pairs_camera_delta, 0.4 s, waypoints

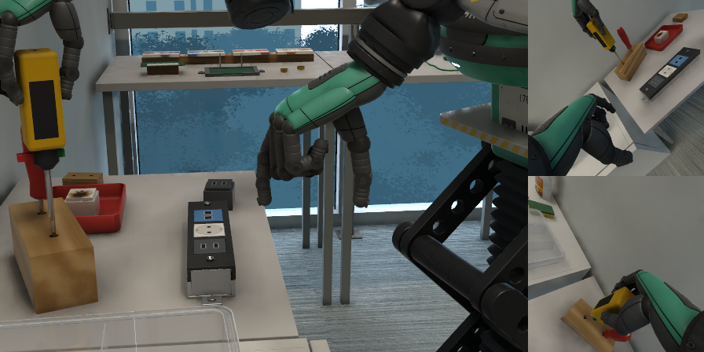R -246 -96 803, -2 95 31, -81 17 -56, 35, tips 23 22 124, 21 73 126, 3 71 125, -13 68 121, -28 67 109. L 47 17 718, 1 95 31, 100 1 -8, 54, tips 15 0 124, 15 -94 125, 6 -44 74, -10 -40 66, -22 -40 59. Base. Camera 394, -1 -95 -30

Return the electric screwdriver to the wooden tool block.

R: position x=+1 y=+8 z=+3 rotation rx=+0.0 ry=+0.0 rz=+0.1 grip=-15 thumb thumb_x=+0 thumb_y=+38 thumb_z=-16 index index_x=-1 index_y=-24 index_z=-7 middle middle_x=+1 middle_y=-11 middle_z=-4 ring ring_x=+1 ring_y=-3 ring_z=-1 little little_x=+0 little_y=+0 little_z=+0 | L: position x=+0 y=+0 z=+0 grip=+1 thumb thumb_x=+0 thumb_y=+0 thumb_z=+0 index index_x=+0 index_y=+0 index_z=+0 middle middle_x=+0 middle_y=+0 middle_z=+0 ring ring_x=+0 ring_y=+0 ring_z=+0 little little_x=+0 little_y=+0 little_z=+0 | base forward=+0 left=+0 turn_left=+0.0
